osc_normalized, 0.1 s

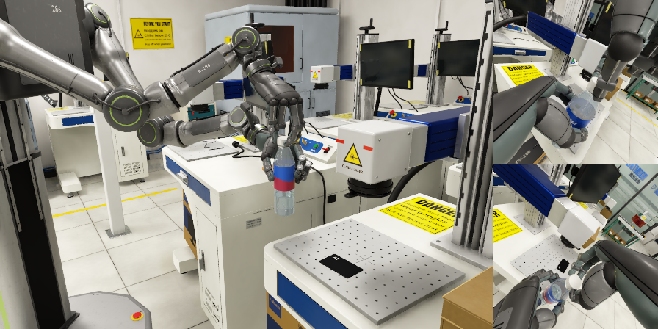R 791 -35 1032, 0 0 -100, 79 -62 0, 24, tips 10 32 147, 29 73 149, 6 74 149, -12 52 67, -26 50 60. L 790 -31 935, 14 -82 -56, -99 -16 -1, 45, tips 19 -22 148, 28 -83 149, 7 -86 148, -12 -51 67, -26 -50 61. Camera 907 -909 1236, -23 93 -29, 97 23 -3

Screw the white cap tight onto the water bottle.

[0.000, -0.001, 0.028, 0.002, 0.001, 0.068, 0.58, 0.000, 0.000, 0.000, 0.000, 0.000, 0.000, 0.000, 0.000, 0.000, 0.000, 0.000, 0.000, 0.000, 0.000, 0.000, 0.000, 0.000, 0.000, 0.000, 0.000, 0.000, 0.48, 0.000, 0.000, 0.000, 0.000, 0.000, 0.000, 0.000, 0.000, 0.000, 0.000, 0.000, 0.000, 0.000, 0.000, 0.000]
